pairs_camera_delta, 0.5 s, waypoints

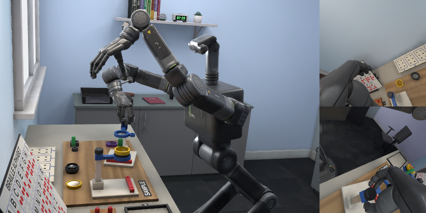R -162 65 1643, -7 96 25, 66 24 -71, 36, tips 15 21 125, 24 72 125, 6 73 126, -10 40 66, -21 39 59. L -184 -116 1288, -7 97 25, 91 -4 42, 96, tips 15 12 123, 21 -106 124, 4 -106 125, -13 -107 122, -28 -104 102. Base. Camera 669, 7 -97 -25

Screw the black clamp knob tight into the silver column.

R: position x=+0 y=+1 z=-1 rotation rx=+3.8 ry=-53.0 rz=-13.6 grip=+1 thumb thumb_x=+0 thumb_y=+0 thumb_z=+0 index index_x=+0 index_y=+0 index_z=+0 middle middle_x=+0 middle_y=+0 middle_z=+0 ring ring_x=+0 ring_y=+0 ring_z=+0 little little_x=+0 little_y=+0 little_z=+0 | L: position x=+1 y=+0 z=-1 rotation rx=+0.2 ry=+0.1 rz=-0.2 | base forward=-1 left=+0 turn_left=+0.0
